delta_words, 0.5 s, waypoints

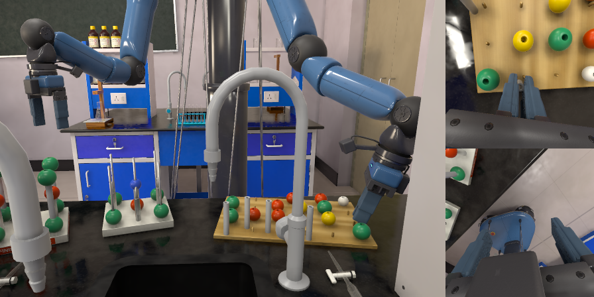R -463 133 846, 0 100 0, -86 0 50, 94. L 291 300 621, -29 95 11, 35 0 94, 11. Base. Camera 1135, 0 24 97, 100 1 0

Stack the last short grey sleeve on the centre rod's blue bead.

R right 0 L left 58 up 60 away 8 tipaway 0 close 4 B500500500
